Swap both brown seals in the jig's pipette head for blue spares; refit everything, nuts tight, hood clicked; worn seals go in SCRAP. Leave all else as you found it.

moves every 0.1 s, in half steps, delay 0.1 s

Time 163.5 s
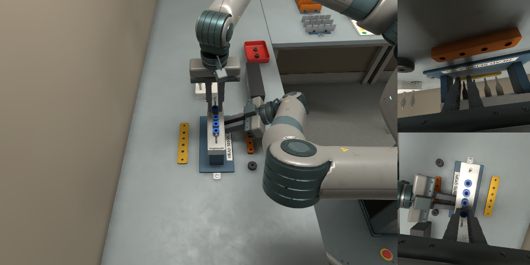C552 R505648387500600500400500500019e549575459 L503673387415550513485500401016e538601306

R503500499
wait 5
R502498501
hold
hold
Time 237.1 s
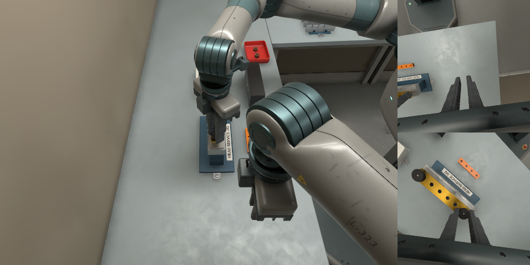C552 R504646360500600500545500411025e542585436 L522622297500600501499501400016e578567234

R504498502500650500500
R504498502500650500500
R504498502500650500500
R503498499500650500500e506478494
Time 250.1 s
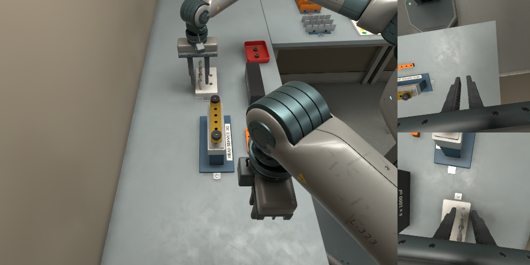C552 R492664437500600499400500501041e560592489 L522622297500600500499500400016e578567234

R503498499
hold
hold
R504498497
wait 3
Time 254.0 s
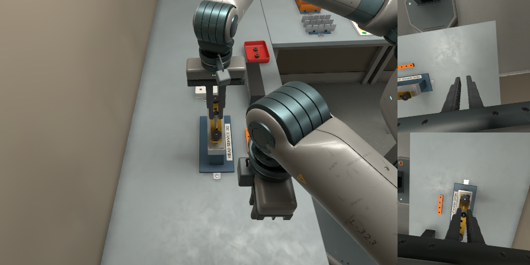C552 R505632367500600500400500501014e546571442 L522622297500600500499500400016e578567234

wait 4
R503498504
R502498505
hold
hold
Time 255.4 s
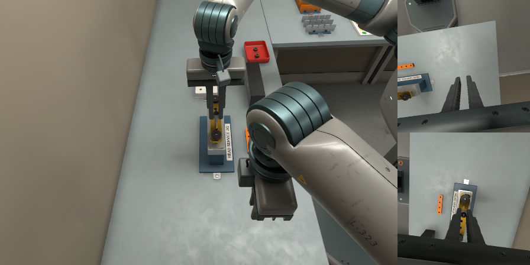C552 R505633367500600500400500501014e546571442 L522622297500600501499501400016e578567234

R502530501
R501540503
R501550503
R501558503
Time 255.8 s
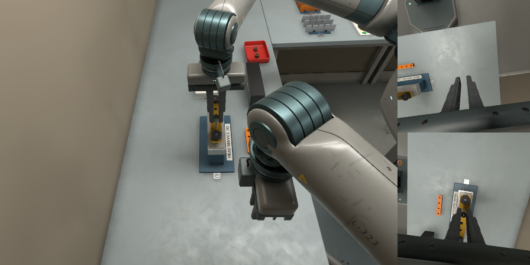C552 R505637367500600500400500501014e546573442 L522622297500600501499501400016e578567234

R502560501500500500500
R502558501
R502542501
hold
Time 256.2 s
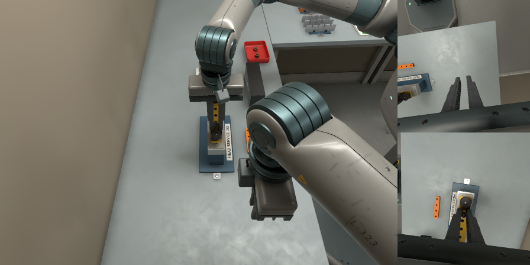C552 R505646367500600500400500501014e544578443 L522622297500600501499501400016e578567234

R502508501
R502500501
R502498501
hold
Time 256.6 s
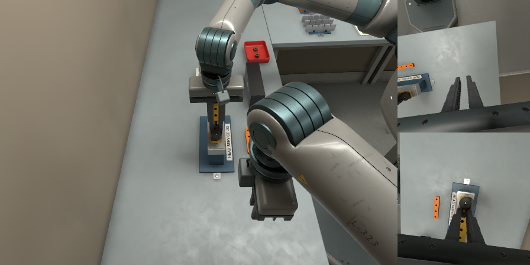C552 R505646367500600500400500501014e544578443 L522622297500600501499501400016e578567234

hold
R504498502500500500515
hold
hold
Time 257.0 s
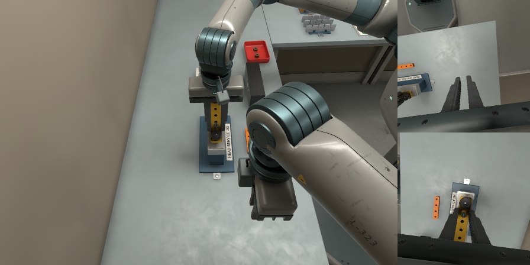C552 R505646367500600500400500501029e544578443 L522622297500600501499501400016e578567234

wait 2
R502494501
R501486503
R501454503
R500426512
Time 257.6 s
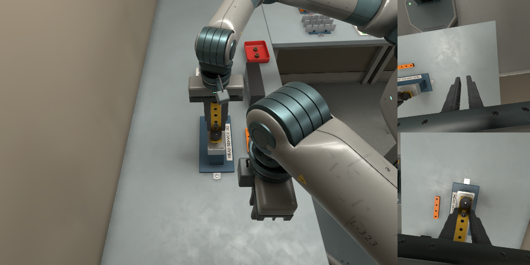C552 R505645367500600500400500501029e544578443 L522622297500600501499501400016e578567234

R495422547
R489440592e522472564
R483468627
R479484643
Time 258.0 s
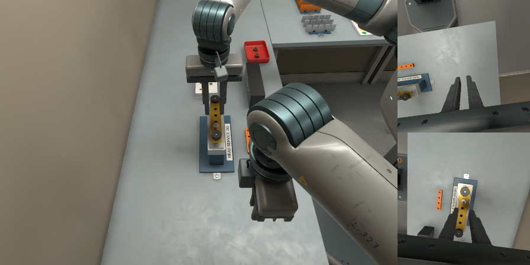C552 R503634376500600500400500501029e547573447 L522622297500600501499501400016e578567234

R478496650
R478498650
R479500651
R479498651
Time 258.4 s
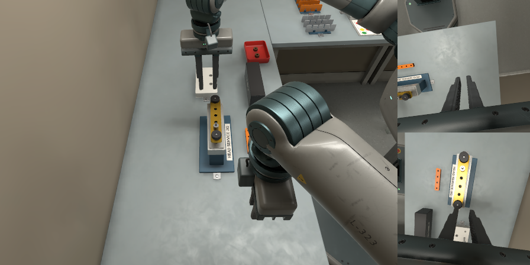C552 R499633400500600499400500501029e552573465 L522622297500600501499501400016e578567234

R479502651e538514585
R479506651
R481522644
R481544635
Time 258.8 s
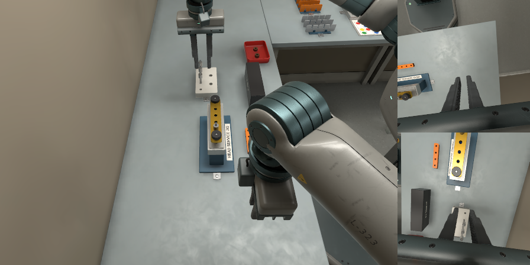C552 R496634424500600499400500501029e558576480 L522622297500600501499501400016e578567234

R483578614
R487602591
R493616558
R498612533
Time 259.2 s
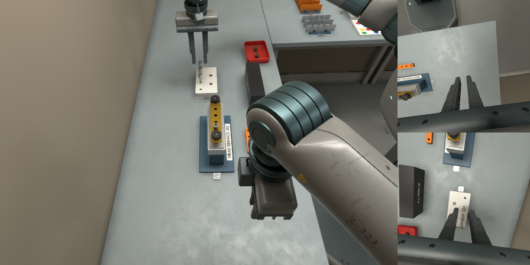C552 R493647443500600499400501501029e563583490 L522622297500600500499500400016e578567234

R501596514e500546512
R502576505e496534503
R502548501
hold
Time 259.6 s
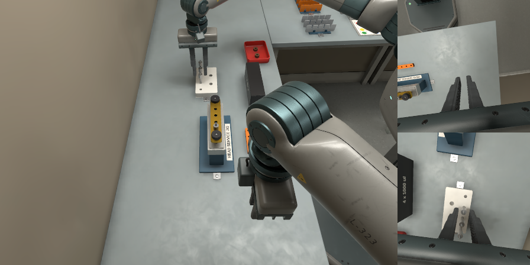C552 R492662446500600500400500501029e563592494 L522622297500600500499500400016e578567234

hold
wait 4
R501498498
R502498496
hold
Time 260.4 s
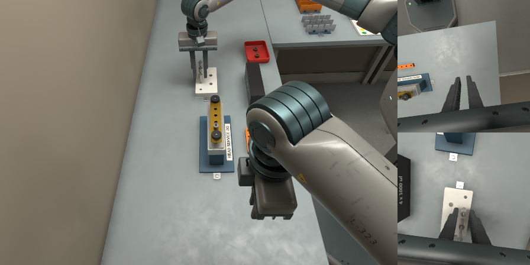C552 R492664446500600500400500501029e563593494 L522622297500600500499500400016e578567234

hold
hold
hold
R502498501499500502472
hold
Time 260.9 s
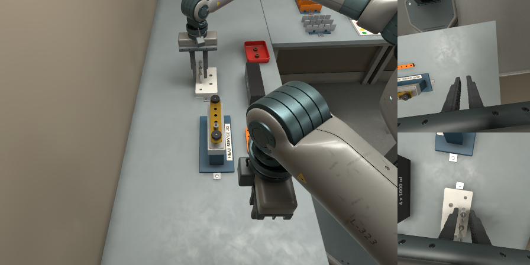C552 R492664445500600500400500501029e563593493 L522622297500600500499500400016e578567234

hold
hold
hold
hold
R503454499
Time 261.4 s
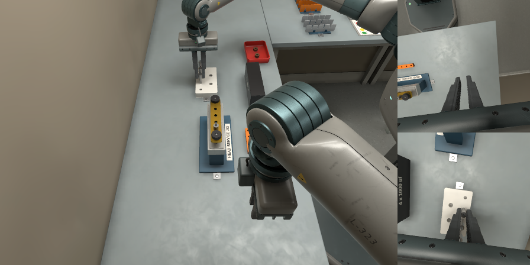C552 R492664445500600499400500501014e563593494 L522622297500600500499500400016e578567234

R503410499
R503370495
R505358487
R508360468e491430463
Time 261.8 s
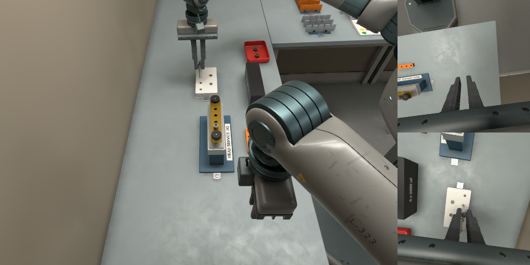C552 R492651445499600499400499501014e564588493 L522622297500600500499500400016e578567234

R510366448
R515382422
R520400401
R524428381
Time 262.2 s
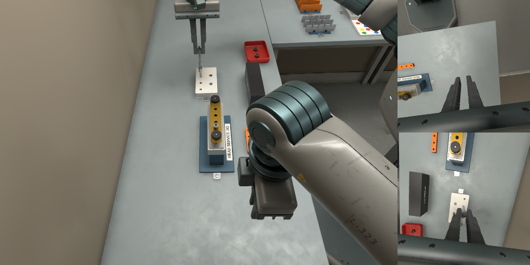C552 R494629436499600499400499501014e563577488 L522622297500600500499500400016e578567234

R526452368
R528474360e464472416
R528486356e464476412
R528494356500500500500e466480408
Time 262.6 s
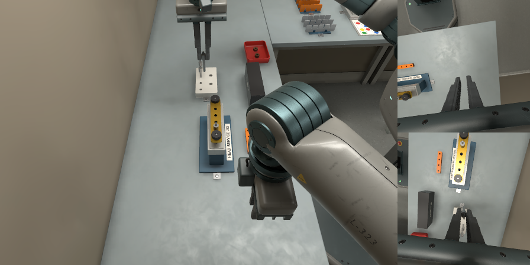C552 R498622414500600500400500501014e558570476 L522622297500600500499500400016e578567234

R528498356
R529498354
R529502359
R525520375
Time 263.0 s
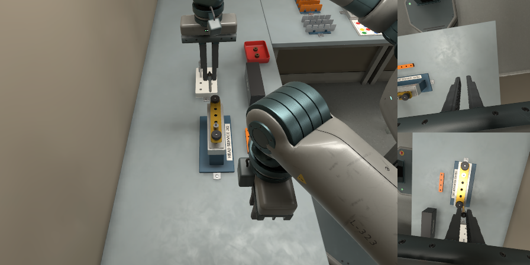C552 R502621390500600500400500501014e553567460 L522622297500600500499500400016e578567234

R522540398
R515556435
R508558468
R504542493
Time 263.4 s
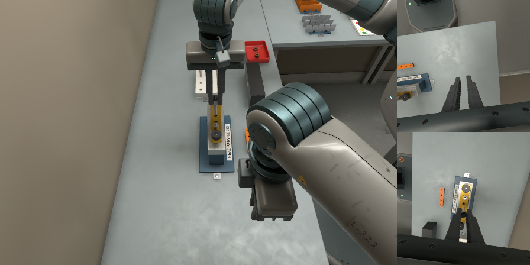C552 R505628374500600501400500501014e548568448 L522622297500600501499501400016e578567234

hold
R504506502
hold
hold
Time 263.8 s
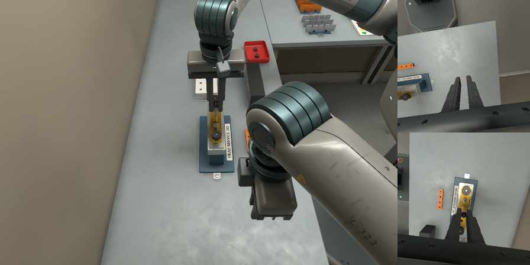C552 R505632374500600500400500501014e547571448 L522622297500600500499500400016e578567234

hold
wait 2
R502498505
hold
hold
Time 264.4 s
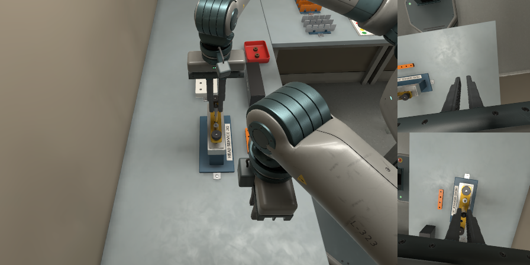C552 R505632374500600500400500501014e547571448 L522622297500600501499501400016e578567234

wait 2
R502500501
R502502501
R502510501
R503518504
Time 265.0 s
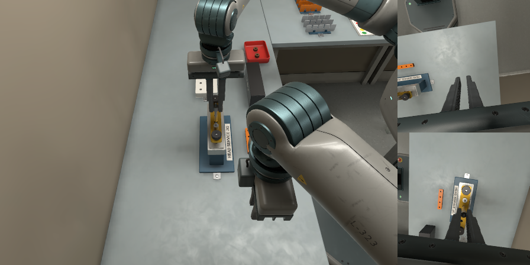C552 R505633374500600500400500501014e547571448 L522622297500600501499501400016e578567234

R503530504e496512500
R503540504
R503552504
R501566503
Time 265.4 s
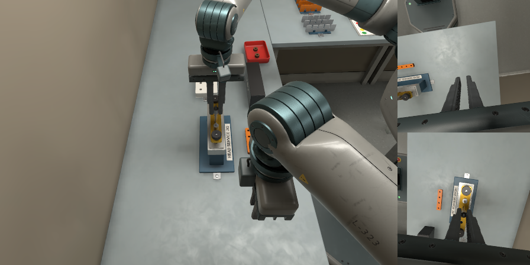C552 R505637374499600500400499501014e547573449 L522621297500600501499501400016e578567234

R501570503
R501566503
R503552504
hold
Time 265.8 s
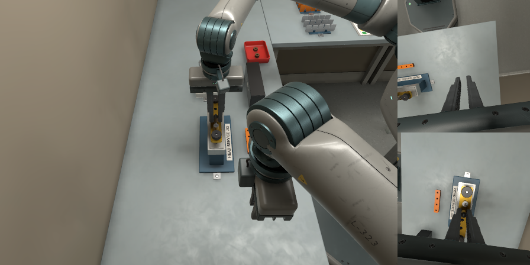C552 R505645374499600500400499501014e546577449 L522622297500600501499501400016e578567234

R504512502
R504500502
hold
R504498502
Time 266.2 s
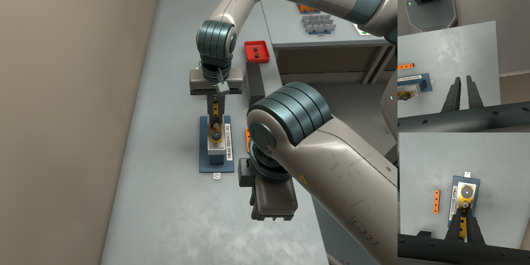C552 R505646374499600500400499501014e546578449 L522622297500600501499501400016e578567234

hold
hold
R504498502501500498515
hold
hold
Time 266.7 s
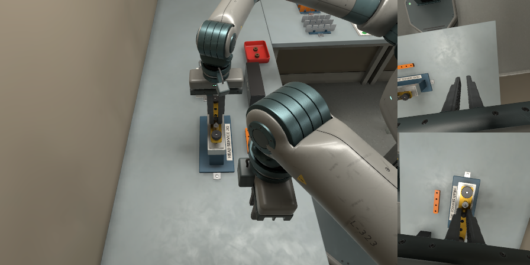C552 R505646374499600500400499501015e546578449 L522622297500600501499501400016e578567234

hold
R501498503
R501496503
R501486503
R501460503
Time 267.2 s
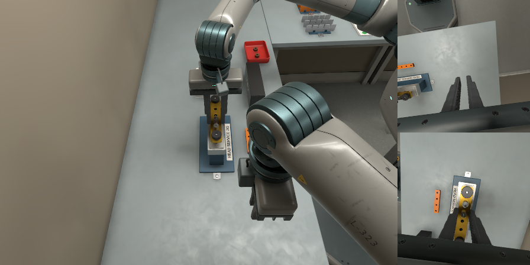C552 R505646374500600500400500501029e545578449 L522622297500600501499501400016e578567234

R501432510
R496426541
R492438578
R485462610
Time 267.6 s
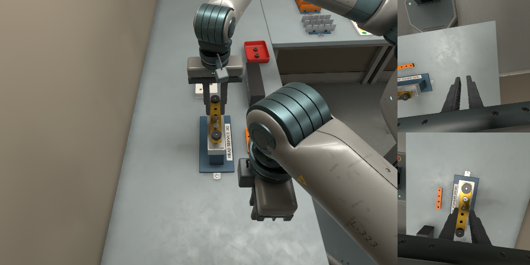C552 R504636377500600500400500501029e547574450 L522622297500600501499501400016e578567234

R482480629e528500591
R480494637e532504592
R481498640e533510591
R482498638
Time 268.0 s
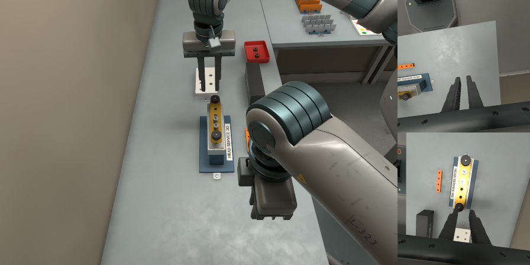C552 R501633398500600500400500501029e551572464 L522622297500600501499501400016e578567234

R483498639
R481498640
R481500640
R481504640
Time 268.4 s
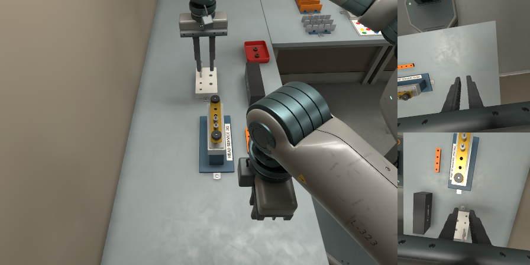C552 R498633420500600500400500501029e557575478 L522622297500600501499501400016e578567234

R483514636
R482534629e531528556
R483558618
R487586595
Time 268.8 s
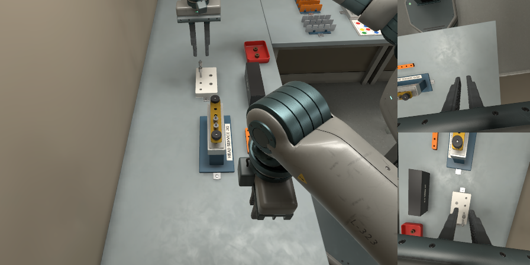C552 R494636442500600500400500501029e563579489 L522622297500600501499501400016e578567234

R490604572
R496610545
R500600525
R502584508
